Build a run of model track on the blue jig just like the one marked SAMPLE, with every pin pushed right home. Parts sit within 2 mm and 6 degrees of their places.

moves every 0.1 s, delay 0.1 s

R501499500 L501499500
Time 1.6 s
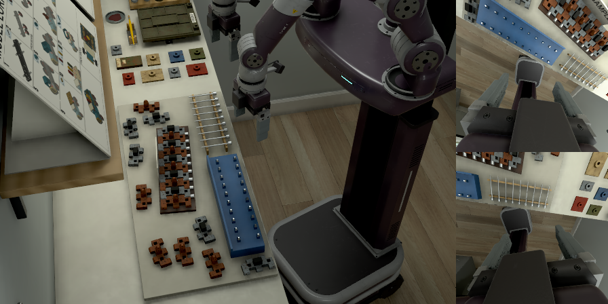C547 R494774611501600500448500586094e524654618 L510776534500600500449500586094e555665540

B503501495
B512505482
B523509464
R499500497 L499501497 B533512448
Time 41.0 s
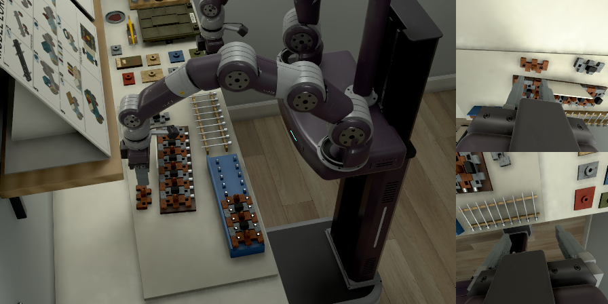C547 R486800619501600500478500598094e525685616 L440810520500600500492500600034e502718521

L497540500
L500527500500499501500
L501515500
L501506500500500501466
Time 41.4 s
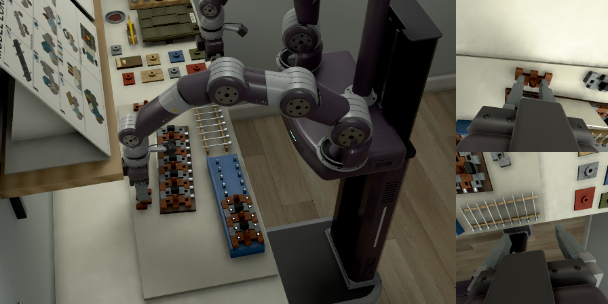C547 R485800619501600500478500598094e525685616 L439825520501600500489500599034e497728521

L501501500
hold
hold
L501498500
L501491499
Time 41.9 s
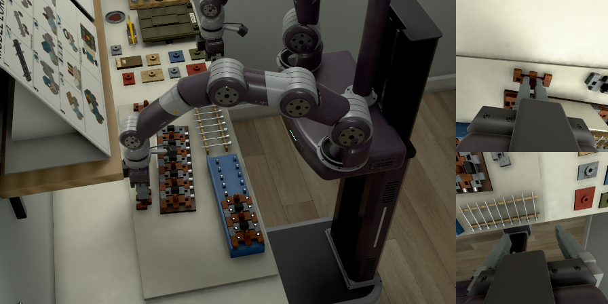C547 R486800619501600500478500598094e525685616 L439826520500600500489500599013e496729521

L502481497
L503468493
L506459490500498500500
L514465492500490500500
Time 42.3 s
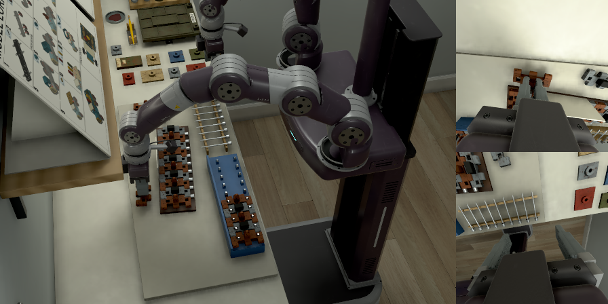C547 R486800619501600500478500598094e525685616 L439819519500600500489500599013e498724521

L526477496500481499500
L541489501500468499500
L554495504500457499500
Re500500500 L564498507500450499500e532464503
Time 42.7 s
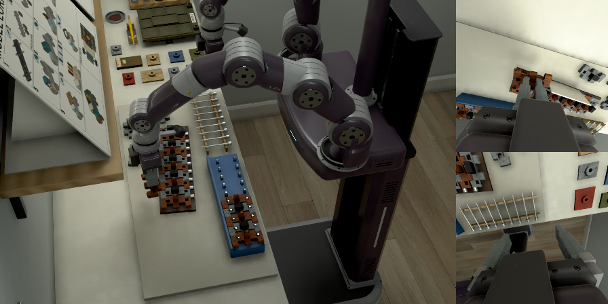C547 R486800619501600500478500598094e525685616 L449808517499600500463500593013e507712520

L569499508500445499500
L570499509500444499500
L568500510500445499500
L561499510500451499500
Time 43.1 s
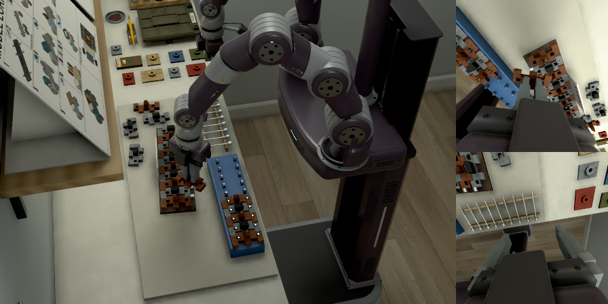C547 R486800619501600500478500598094e525685616 L475808521499600500410499543013e521698522

L551500508501459499500
L535503506501472499500
L521506504500483499500
L510506502500492499500
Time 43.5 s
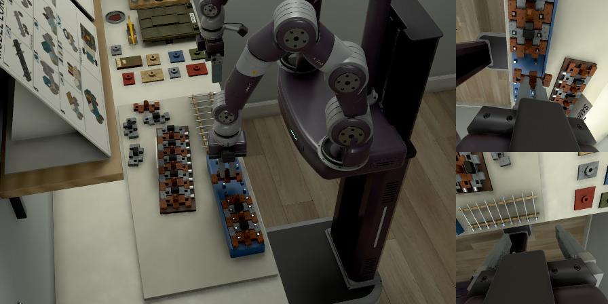C547 R486800619501600500478500598094e525685616 L496809524499600500401499486013e532692523

L503502500
hold
hold
hold
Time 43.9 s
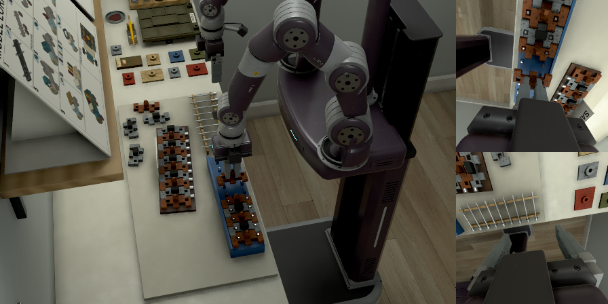C547 R486800619501600500478500598094e525685616 L498810525500600500402500479013e532692524

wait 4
R501499499 L501503501501500501500
L501507501502500502500
R500499499 L501513500
L501516500502500501500
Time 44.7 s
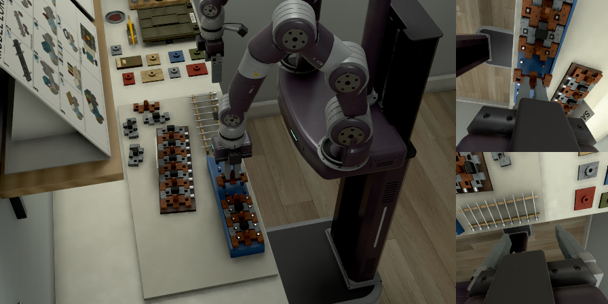C547 R486800619501600500478500598094e525685616 L498812525499600501402499479013e531693523

L500514500
L501510500
hold
L501500500500500500517
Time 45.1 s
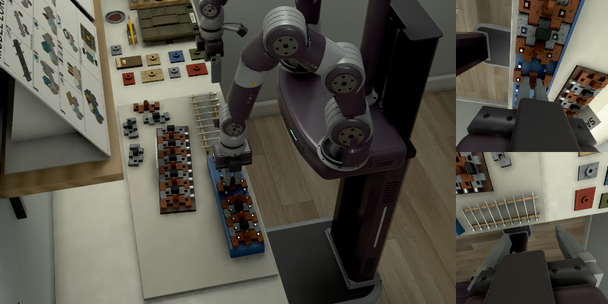C547 R485800619501600500478500598094e525685616 L498818525498600503402499479013e527696523

hold
hold
hold
R500499499500501500460 L501498500
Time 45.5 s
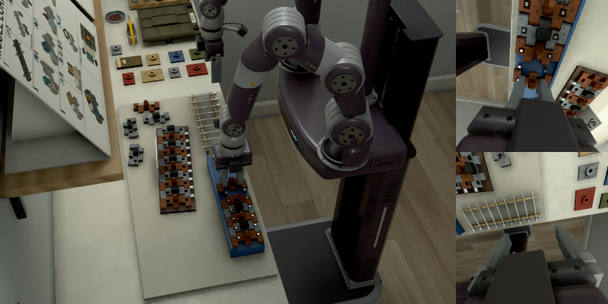C547 R485800619501600500478500598094e525685616 L498818525498600503402499479030e526697523

R496499497500505500460 L501492500
R489499493500512500460 L502482499
R476500487500525500480 L506465492
R464499481500537500500 L514454482
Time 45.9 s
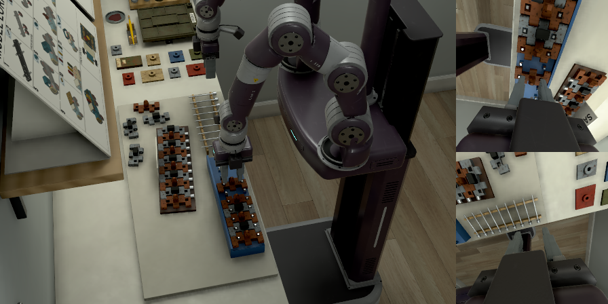C547 R482800617501600500490500600034e524686616 L499813525498600503402499479030e529694523

R455499476499546500500 L525456467499500500500
R449500473499552501500 L536466455
R446505472500555501500 L542480447499500498500
R446512472500555501500 L545492443
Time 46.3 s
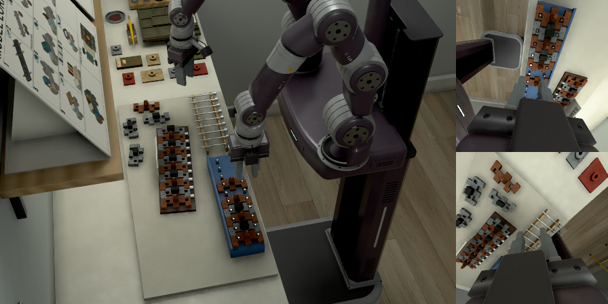C547 R462800607501600500555499583034e511691612 L510796510497600503402498479030e550684519

R452527475499549502500 L544499442498500498500
R460538479499541502500 L545500443
R473536486499528502500 L544501446497500498500
R485525492499516502500 L541503451
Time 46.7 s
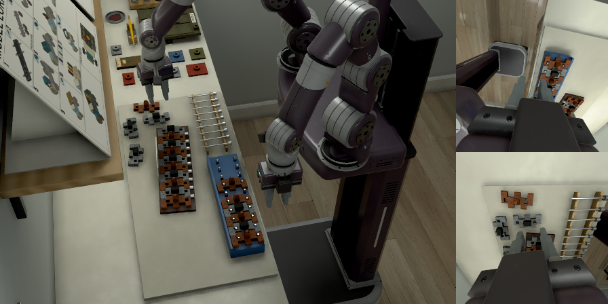C547 R444812598502600500594498533034e494704606 L528796487498600503402498479030e559683514

R494512497 L532508463
R499503500500502501500 L522512476498500498500
L511509488
hold
